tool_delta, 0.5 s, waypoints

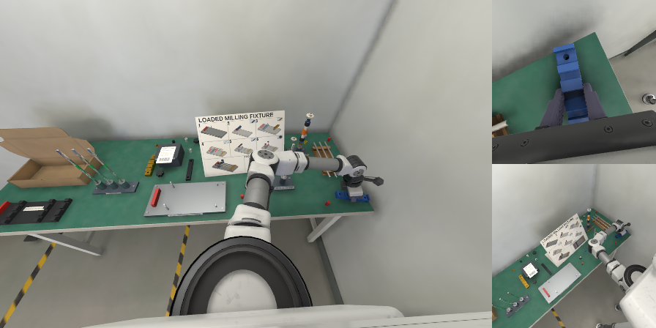R 496 682 378, 41 91 -6, -15 1 -99, 30. Base. Head -3 50. Camera 701, 0 77 64, 100 0 0

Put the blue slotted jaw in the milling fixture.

R509503438502501496470
